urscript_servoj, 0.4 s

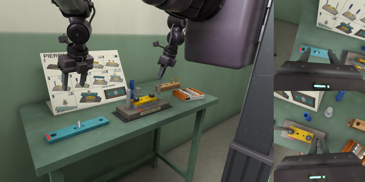R joints 103 36 -114 133 -66 -21 -15, 375 -90 159, 30 9 -95, 31 -95 1, 15. L joints 116 84 -123 125 -67 -16 -49, 437 347 182, 34 2 -94, 7 -100 1, 60. Torso joints 828. Base. Camera -177 614 391, 67 -66 -34, -69 -72 4
servoj([1.8011, 0.6204, -1.9949, 2.3191, -1.1594, -0.3638, -0.2534]) # right
rq_move(219) # right
servoj([2.0225, 1.4689, -2.1466, 2.1737, -1.1727, -0.2718, -0.8546]) # left
rq_move(116) # left
set_torso([0.828])
set_base([0.000, 0.000, 0.0000])

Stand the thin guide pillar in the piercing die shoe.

servoj([1.7489, 0.5867, -2.0166, 2.2998, -1.1041, -0.4154, -0.3517]) # right
rq_move(254) # right
servoj([2.0234, 1.4700, -2.1458, 2.1753, -1.1736, -0.2714, -0.8540]) # left
